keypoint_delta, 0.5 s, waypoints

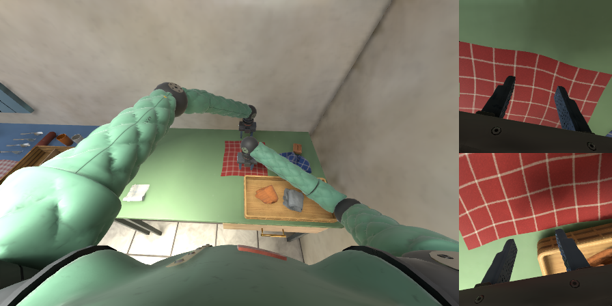R 97 789 491, 0 100 0, 100 0 -7, 56. L 115 788 746, -1 100 -1, 100 1 -7, 57. Base. Head 0 52. Camera 1667, 0 79 61, 100 0 0

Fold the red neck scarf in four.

R500566504500499503499499501 L501565500502500501502501502 B500500500 E501500
